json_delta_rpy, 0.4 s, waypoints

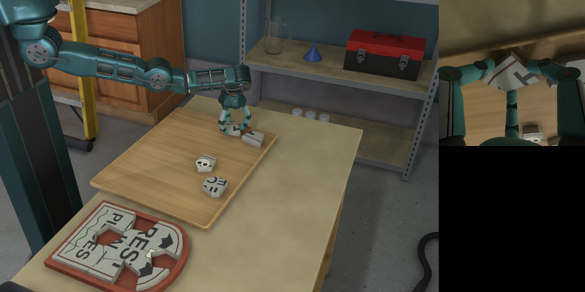R 514 375 33, 0 0 -100, 72 -69 0, 55, tips 0 -37 152, 29 16 152, -33 19 153. Base. Camera 1062 -829 899, -36 72 -59, 90 44 -2

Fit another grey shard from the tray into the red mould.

{"arm": {"position": {"x": 0.0, "y": 0.1, "z": 4.7}, "grip": 0.24, "thumb": {"thumb_x": 0.0, "thumb_y": 13.0, "thumb_z": -3.0}, "index": {"index_x": -13.8, "index_y": -7.4, "index_z": -5.1}, "middle": {"middle_x": 15.9, "middle_y": -9.5, "middle_z": -5.2}}}
